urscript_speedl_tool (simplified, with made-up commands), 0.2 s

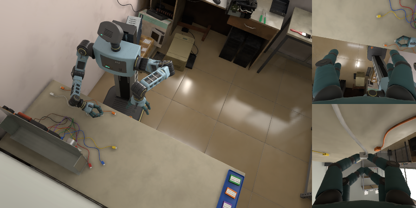R -294 1659 755, 80 57 -18, 22 -1 98, 11, tips 19 -14 129, 19 13 130, -19 5 130, -19 -5 130. L -1 1269 627, 0 100 0, -96 0 28, 112, tips 19 66 131, 19 -66 131, -19 -66 131, -19 66 131. Base. Camera 1730, 8 89 46, 100 -8 0

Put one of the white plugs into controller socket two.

right: speedl(in_tool([0.000, -0.041, -0.075, 0.35, -0.04, 0.24]), a=5)
right: rq_move(255)
right: set_thumb([0.000, 0.008, -0.008])
right: set_index([0.000, -0.010, -0.015])
right: set_middle([0.000, -0.008, -0.017])
right: set_ring([0.000, 0.008, -0.018])
left: speedl(in_tool([0.000, 0.000, 0.000, 0.00, 0.00, 0.00]), a=5)
left: rq_move(0)
left: set_thumb([0.000, 0.000, 0.000])
left: set_index([0.000, 0.000, 0.000])
left: set_middle([0.000, 0.000, 0.000])
left: set_ring([0.000, 0.000, 0.000])
set_base([0.000, 0.000, 0.00])
